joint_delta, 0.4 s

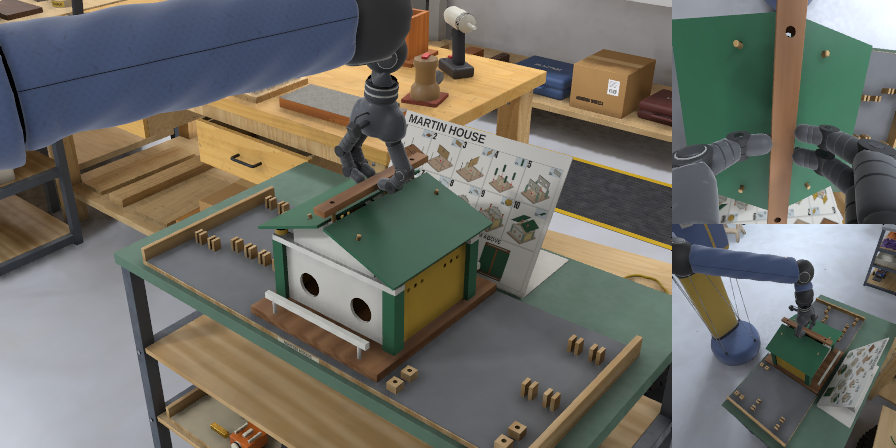R joints 91 12 -105 60 -73 13 45, 960 -5 279, 0 11 -99, -8 99 11, 23, tips 0 -25 158, 15 21 160, -15 21 160. Torso joints 875. Base. Camera -19 -993 968, 58 65 -49, 73 -68 -3

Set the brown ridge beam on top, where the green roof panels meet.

R499495497490497503496485t500507497i500495498m500495498 B500500500
